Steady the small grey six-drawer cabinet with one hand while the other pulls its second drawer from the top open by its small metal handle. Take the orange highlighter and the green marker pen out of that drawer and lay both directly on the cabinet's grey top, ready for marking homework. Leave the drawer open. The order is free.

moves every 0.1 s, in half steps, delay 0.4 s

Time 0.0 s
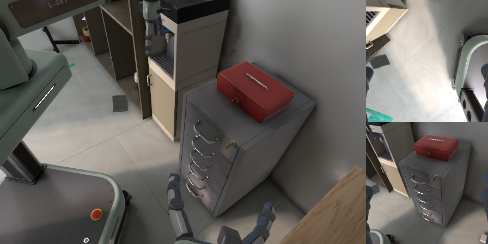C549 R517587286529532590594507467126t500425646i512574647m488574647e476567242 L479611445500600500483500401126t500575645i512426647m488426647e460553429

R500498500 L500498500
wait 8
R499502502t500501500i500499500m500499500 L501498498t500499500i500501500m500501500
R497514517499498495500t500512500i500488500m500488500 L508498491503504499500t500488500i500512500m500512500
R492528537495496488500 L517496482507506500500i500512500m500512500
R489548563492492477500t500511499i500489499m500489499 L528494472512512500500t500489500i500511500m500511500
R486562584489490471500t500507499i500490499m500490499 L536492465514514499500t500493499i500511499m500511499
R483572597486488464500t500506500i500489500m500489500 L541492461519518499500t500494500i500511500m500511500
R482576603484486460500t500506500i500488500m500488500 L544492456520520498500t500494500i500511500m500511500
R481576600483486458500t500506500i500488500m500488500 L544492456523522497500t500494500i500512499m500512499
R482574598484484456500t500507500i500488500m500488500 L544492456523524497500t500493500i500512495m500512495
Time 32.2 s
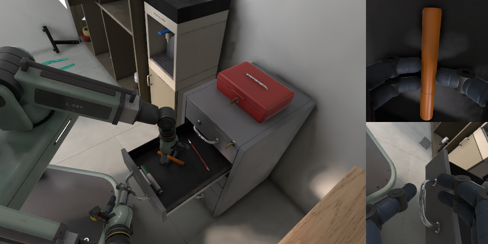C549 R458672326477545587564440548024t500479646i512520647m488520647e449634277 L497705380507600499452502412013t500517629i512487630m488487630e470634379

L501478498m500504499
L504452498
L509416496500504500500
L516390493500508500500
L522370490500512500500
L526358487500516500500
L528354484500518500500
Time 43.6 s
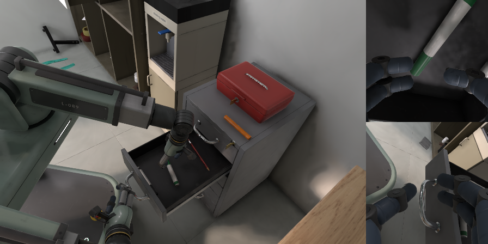C549 R458672326477545587564440548024t500479646i512520647m488520647e449634277 L497692370485599507435496425032t500527630i512478631m488478631e482625367

L503504490483538478500
L503504490483536478500
L505504491485530482500
L504504493487524486500
L503502495493516492500
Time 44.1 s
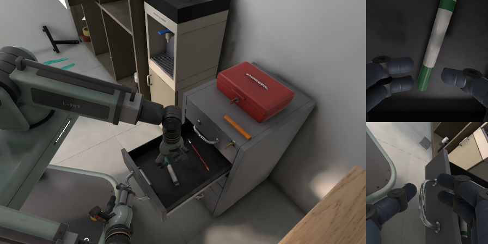C549 R458672326477545587564440548024t500479646i512520647m488520647e449634277 L498693368502600496416499446028t500524629i512478630m488478630e473625371

hold
hold
hold
hold
L495514497500498500500
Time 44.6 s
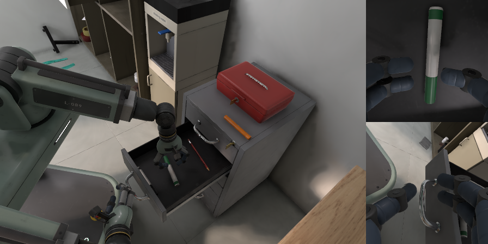C549 R458672326477545587564440548024t500479646i512520647m488520647e449634277 L499694366511598485407505463028t500523629i512478630m488478630e469626375

L491530495
L490542494
L490546497500498500500
L494542499
L496538500
L500524500
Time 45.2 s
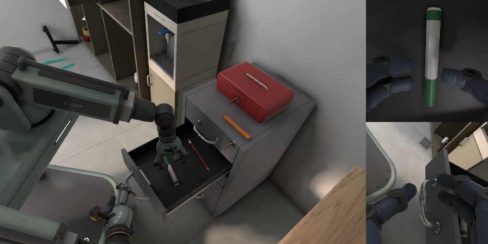C549 R458672326477545587564440548024t500479646i512520647m488520647e449634277 L499696365512598485407506464028t500523629i512478630m488478630e468628374

L500514500
hold
hold
Lt500495501i500505501m500504501
hold
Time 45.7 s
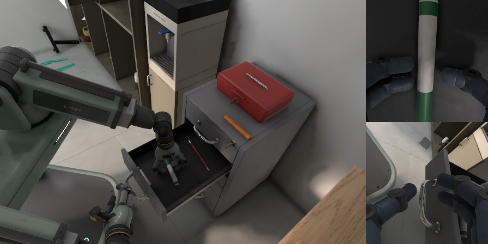C549 R458672326477545587564440548024t500479646i512520647m488520647e449634277 L497704365512598485407506464028t500523629i512478630m488478630e467634374

Lt500496500i500505500m500504501
Lt500497500i500506499m500504500
Li500506500m500504501
Lt500497500i500505500m500504501
Lt500502500i500499500m500504501
Li500499499m500504500
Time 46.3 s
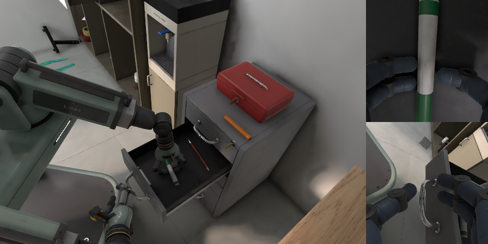C549 R458672326477545587564440548024t500479646i512520647m488520647e449634277 L498705365512598485407506464020t500519629i512482631m488481630e468634374

Lt500499499i500503499m500501500
Lt500496498i500505498
Lt500494498i500506498m500501499
hold
Lt500495498m500503499
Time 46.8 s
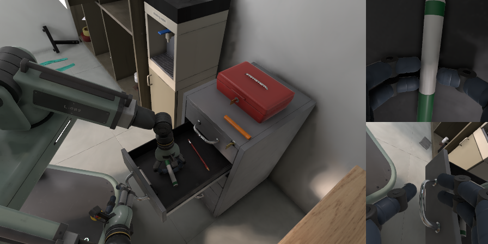C549 R458672326477545587564440548024t500479646i512520647m488520647e449634277 L498705365512598485407506464017t500519629i512485631m488486630e468634374

hold
Lm500503500
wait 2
L503480502
L506458506
L510426510499498502500
L512404516498496503500
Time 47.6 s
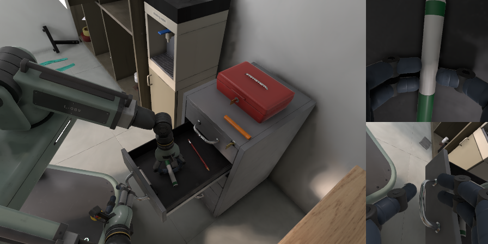C549 R458672326477545587564440548024t500479646i512520647m488520647e449634277 L498705365512598485407506464014t500517629i512487630m488486629e468635374

L514384520499494506500
L516372521499494509500
L513364521499492509500
L512362523500492507500
L508362526500490504500
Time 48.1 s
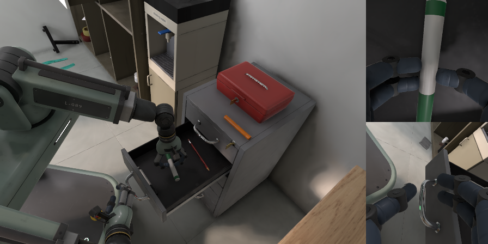C549 R458672326477545587564440548024t500479646i512520647m488520647e449634277 L499694367511598484407505462014t500517629i512487631m488486630e468628375

L509362528501490503500
L513366538500488496500
L521374551501488491500
L536394569502488489500
L553414584502488492500
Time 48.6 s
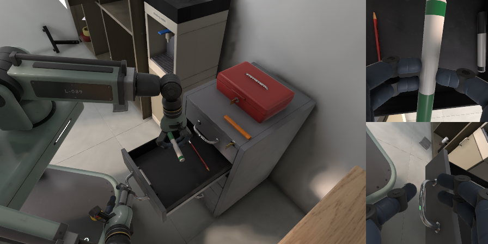C549 R458672326477545587564440548024t500479646i512520647m488520647e449634277 L501667371508599485410500457014t500517629i512487631m488486630e472607378

L569442596500488496500
L582462603501488498500
L587484606500490500500
L588496607501490498500
L586512603501490498500
